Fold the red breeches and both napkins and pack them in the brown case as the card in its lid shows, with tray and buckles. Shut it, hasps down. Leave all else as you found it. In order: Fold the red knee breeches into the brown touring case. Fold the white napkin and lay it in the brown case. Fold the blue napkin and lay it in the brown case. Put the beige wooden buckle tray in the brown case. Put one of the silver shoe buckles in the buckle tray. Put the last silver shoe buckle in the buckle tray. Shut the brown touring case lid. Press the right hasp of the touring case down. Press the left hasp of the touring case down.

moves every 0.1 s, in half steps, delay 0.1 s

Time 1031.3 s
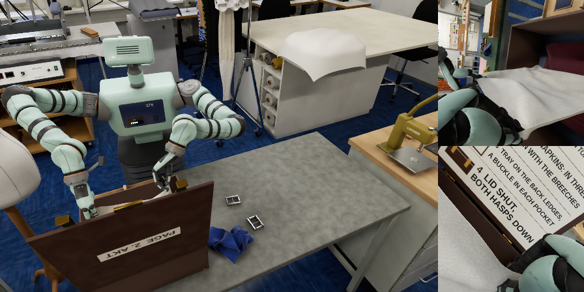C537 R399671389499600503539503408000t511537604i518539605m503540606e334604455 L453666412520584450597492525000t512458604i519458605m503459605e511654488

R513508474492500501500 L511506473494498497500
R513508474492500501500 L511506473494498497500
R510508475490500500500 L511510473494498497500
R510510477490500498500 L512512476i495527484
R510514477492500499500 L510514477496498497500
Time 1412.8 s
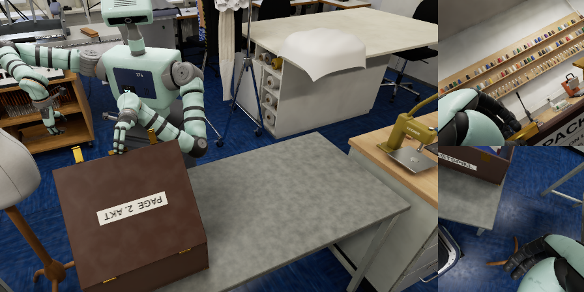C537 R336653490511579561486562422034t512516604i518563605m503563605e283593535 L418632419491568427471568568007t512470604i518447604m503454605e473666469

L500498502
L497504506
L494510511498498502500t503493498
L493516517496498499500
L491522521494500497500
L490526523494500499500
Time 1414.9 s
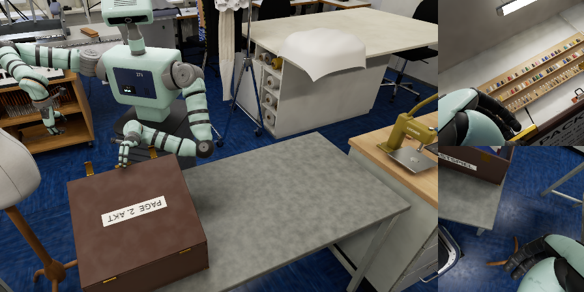C537 R336653490511579561486562423034t512516604i518563605m503563605e283593535 L410663438496552415478583551008t513470604i518447604m503453605e479677481

L494538511494500499500e499506506
L494536511492500499500
L497534510492500497500
L497532508494500497500
L497526506496500499500
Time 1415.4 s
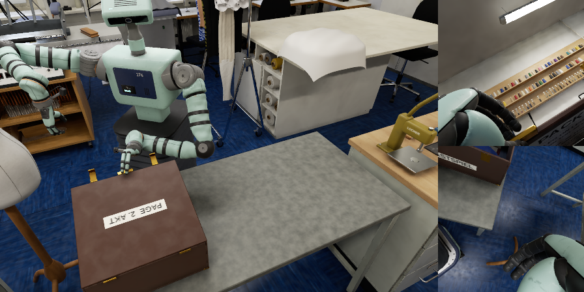C537 R336653490511579561486562423034t512516604i518563605m503563605e283593535 L408674441498546411480587545008t513471604i518447604m503453605e479679484

L497520504496500499500
L499514504
L500510502498500500500
L500504502
hold
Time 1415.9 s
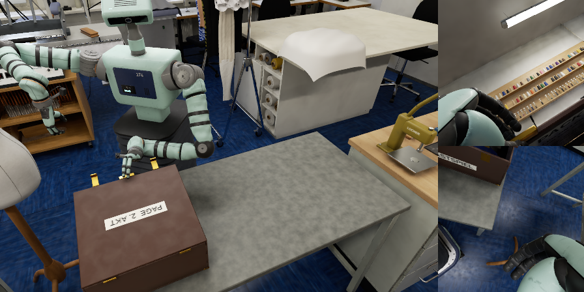C537 R336653490511579561486562423034t512516604i518563605m503563605e283593535 L408680442498543410481589542009t513471604i518447604m503453606e479681487

hold
hold
L500500502
L502504502498500498500
L502506502
L500508502498500500500
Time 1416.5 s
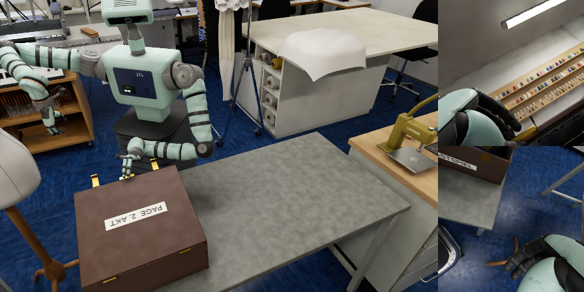C537 R336653490511579561486562423034t512516604i518563605m503563605e283593535 L408681442499542409482589542009t513471604i518447604m503453606e479681487

L499508504498500500500
L501508504498500500500e499496496
L499508504498502500500e499496496
L499506504
L501506504498500500500
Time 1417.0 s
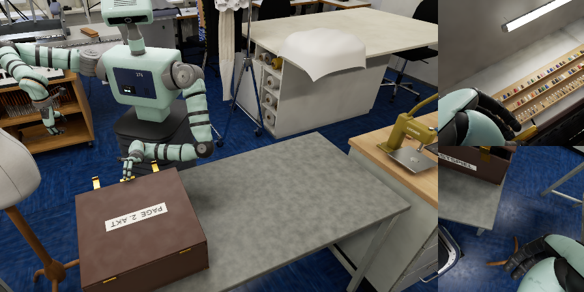C537 R336653490511579561486562423034t512516604i518563605m503563605e283593535 L408684443499540408483590540009t513471604i518447604m503453606e479681487

L499506504
L499508504498500500500
L499508504498500500500
L499508504498500500500
L501506504498500500500
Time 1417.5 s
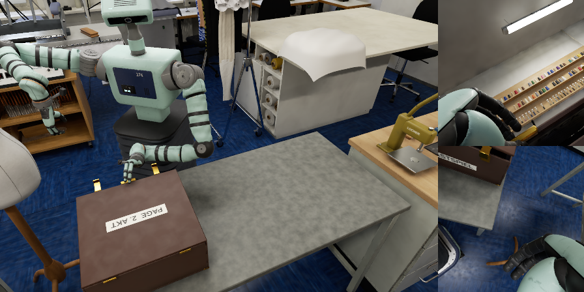C537 R336653490511579561486562423034t512516604i518563605m503563605e283593535 L407687443499539408484591538009t513471604i518447604m503453606e478682488

L501506504
L499508504498500500500
L499508504
L499508504498500500500
L499508504
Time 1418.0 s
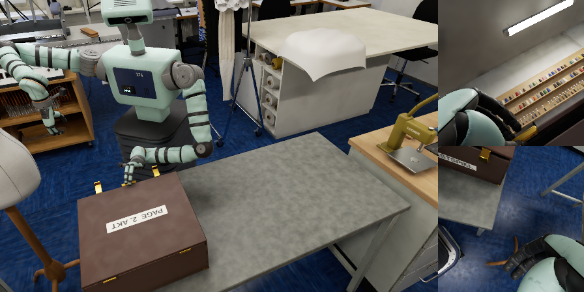C537 R336653490511579561486562423034t512516604i518563605m503563605e283593535 L407690443499537407484592536009t513471604i518447604m503452606e478683489

L502506502498500500500
L502508502
L500510502500500500500
L502496500t503496499m500507497
hold
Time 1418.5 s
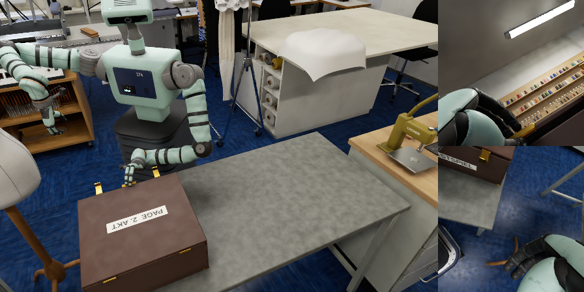C537 R336653490511579561486562422034t512516604i518563605m503563605e283593535 L407692444500534406485593534006t513467603i518447604m503448607e477684490

hold
Lt502492498m501505498
hold
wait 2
L499496504
L499496506502500500500
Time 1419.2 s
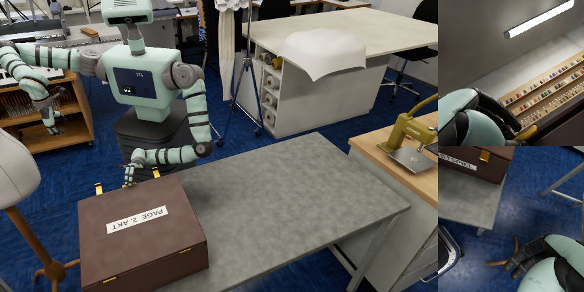C537 R336653490511579561486562423034t512516604i518563605m503563605e283593535 L407692443500535406485593535009t514471605i518447604m503452606e477684490

L499498504
L499500504
L499500504
L499500504
L499500504498500500500
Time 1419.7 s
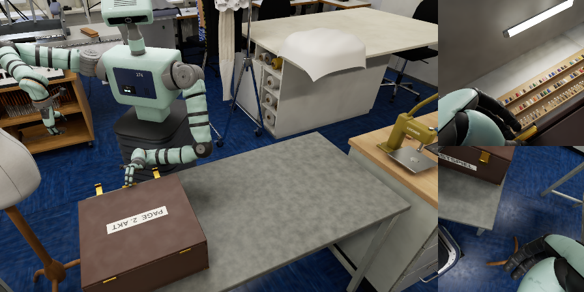C537 R336653490511579561486562423034t512516604i518563605m503563605e283593535 L407693444500536407485592535009t513471605i518447604m503452606e477684491

L499500504
L499500504
L499502504
L500502502
L500502502500500500500
